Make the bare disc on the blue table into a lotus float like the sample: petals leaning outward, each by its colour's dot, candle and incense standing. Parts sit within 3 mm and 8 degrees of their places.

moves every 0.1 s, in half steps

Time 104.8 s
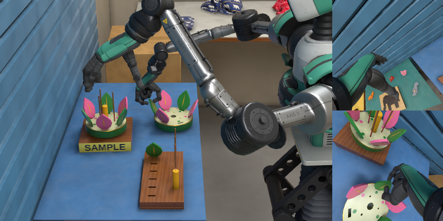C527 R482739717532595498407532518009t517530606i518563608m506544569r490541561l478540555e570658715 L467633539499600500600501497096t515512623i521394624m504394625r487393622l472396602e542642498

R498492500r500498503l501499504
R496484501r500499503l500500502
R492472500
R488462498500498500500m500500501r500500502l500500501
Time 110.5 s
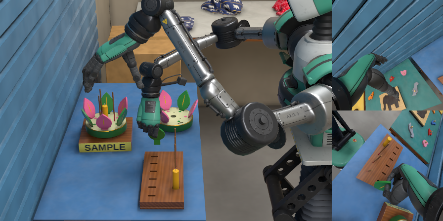C527 R488728647501592539495539408000t518535606i519551609m507544565r490541557l478541552e550660699 L467633539499600500600501497096t515512623i521394624m504394625r487393622l472396602e542642498

R531462606483476484500e550484555
R532472621478470479500m500501498r500501499l500501499e548490547
R534480625476468477500
R536488624477468473500
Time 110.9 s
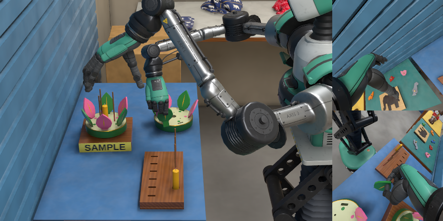C527 R495722672508597524520522405000t518535606i519551609m507544563r490542556l478542551e559657709 L467633539499600500600501497096t515512623i521394624m504394625r487393622l472396602e542642498

R539496620481468474500r499502499
R542502615485472474500
R539514598488478479500
R532526574493484484500
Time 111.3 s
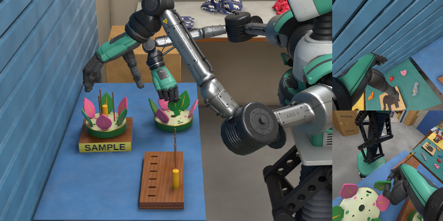C527 R504723693519597515539507408000t518536606i519551608m507545563r490543556l478542551e562658710 L467633539499600500600501497096t515512623i521394624m504394625r487393622l472396602e542642498

R521532545496490491500
R510530520
R503522505
R502512500502500498500
